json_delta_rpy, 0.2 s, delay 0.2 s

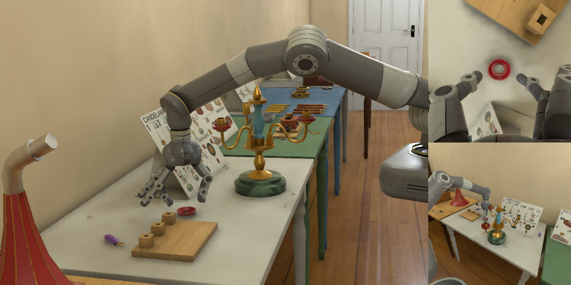R 683 290 852, 0 0 -100, 71 70 0, 70, tips 0 -48 176, 30 119 162, 0 46 178, -30 125 157. Base. Camera -277 1436 1374, 58 -78 -24, -81 -58 -5

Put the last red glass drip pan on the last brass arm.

{"arm": {"position": {"x": 0.1, "y": 0.0, "z": -10.9}, "thumb": {"thumb_x": 0.0, "thumb_y": 2.2, "thumb_z": 0.0}, "middle": {"middle_x": 0.0, "middle_y": -1.3, "middle_z": 0.0}}}
